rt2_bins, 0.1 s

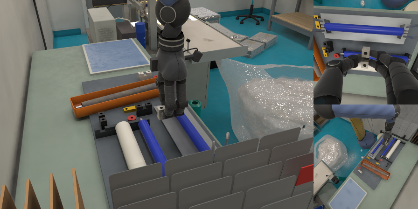R 688 -490 1024, 1 -6 -100, 17 98 -6, 14, tips 0 -19 176, 15 18 177, -15 18 178. Base. Camera 1008 55 1442, -39 -74 -54, -88 47 -2

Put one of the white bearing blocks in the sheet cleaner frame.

0 122 145 135 128 128 128 255 128 128 128 128 128 128 128 128 128 128 128 128
